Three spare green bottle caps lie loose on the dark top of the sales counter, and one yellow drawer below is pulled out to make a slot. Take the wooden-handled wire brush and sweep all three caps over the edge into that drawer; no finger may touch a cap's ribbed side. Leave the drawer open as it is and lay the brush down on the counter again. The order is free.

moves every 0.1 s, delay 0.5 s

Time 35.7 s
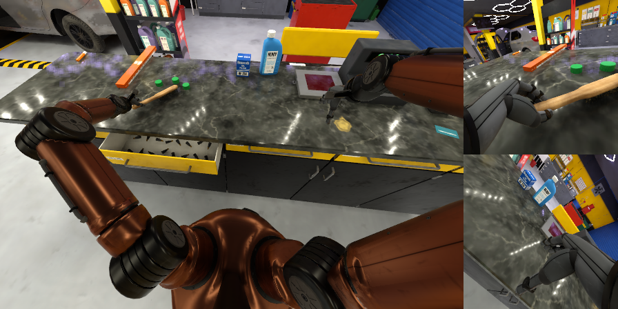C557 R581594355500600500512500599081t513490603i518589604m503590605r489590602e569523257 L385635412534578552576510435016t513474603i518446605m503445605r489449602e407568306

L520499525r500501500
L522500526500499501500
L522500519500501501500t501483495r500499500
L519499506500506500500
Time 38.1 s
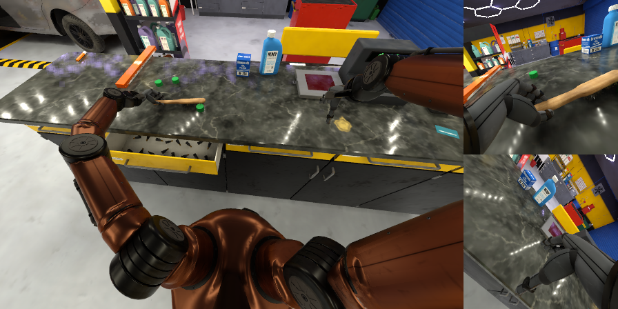C557 R581594355500600500512500599081t513490603i518589604m503590605r489590602e569523257 L413634412561577516505517402017t513475604i518446605m503445605r490450602e402593309

L497500451499501500500
L498500454
L496500469500499500500
L491500493500496500500
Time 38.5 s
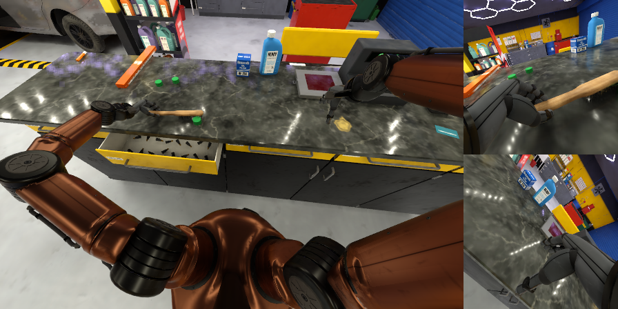C557 R581594355500600500512500599081t513490603i518589604m503590605r489590602e569523257 L412634391562577515503517401017t513475604i518446605m503445605r490450602e389585289

L485500510500491500500t499490497m501503499
L478500517500486500500
L473499517500482500500t500491498i499505499
L472499517501481500500t501491497
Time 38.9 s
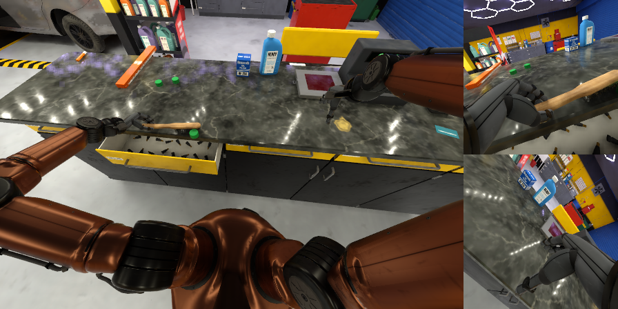C557 R581594355500600500512500599081t513490603i518589604m503590605r489590602e569523257 L410634371562577515503516401017t513475604i518446605m503446605r490450602e383578270

L473499517501480500500t501490497
L473499517501480500500
L474499517501480501500t501489497i500506498
L474500516500481501500t502487497i500507498m500504498
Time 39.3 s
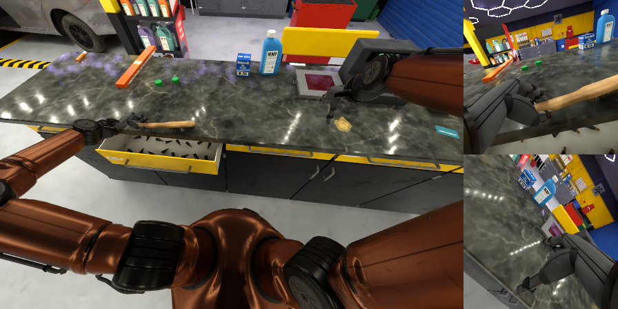C557 R581594355500600500512500599081t513490603i518589604m503590605r489590602e569523257 L403634375558577525519516403017t512475604i518446605m504445605r490449602e383577268

L475500517500481500500t502487496
L474499517501480500500t502486496i500508498m500505498
L474499517501480501500
L474500517500480501500t502487496
